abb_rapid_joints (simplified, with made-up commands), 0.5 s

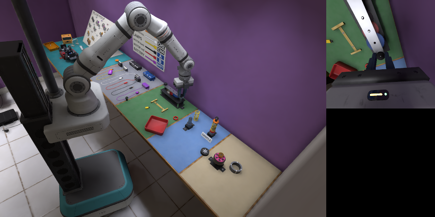R joints 2 42 97 0 41 89, 627 -24 94, 0 0 -100, 100 -2 0, 23. Torso joints 532. Base. Camera 108 -852 853, 32 66 -67, 92 -38 7
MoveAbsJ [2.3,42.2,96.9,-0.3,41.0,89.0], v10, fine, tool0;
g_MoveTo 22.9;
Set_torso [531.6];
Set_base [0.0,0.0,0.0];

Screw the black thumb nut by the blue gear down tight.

MoveAbsJ [2.3,42.1,97.1,0.0,40.9,34.9], v10, fine, tool0;
g_MoveTo 37.9;
Set_base [0.2,0.0,0.0];
